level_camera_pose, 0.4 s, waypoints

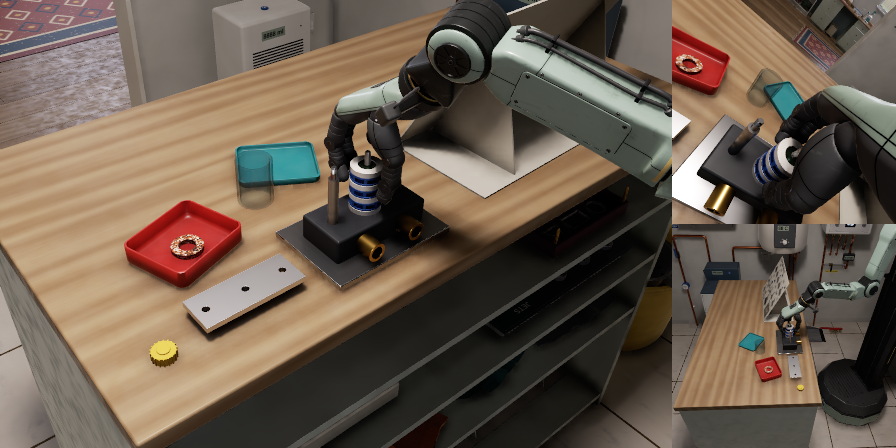R 51 533 772, 1 100 0, -63 1 78, 49, tips 19 21 149, 31 90 150, 8 90 149, -13 48 76. Camera 628, 1 62 79, 100 -2 0
R513633443501600500437501578049t500500500i500500500m500500500r500500500

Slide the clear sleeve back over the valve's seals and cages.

R513632443501600500437501578050i500499500r500500504
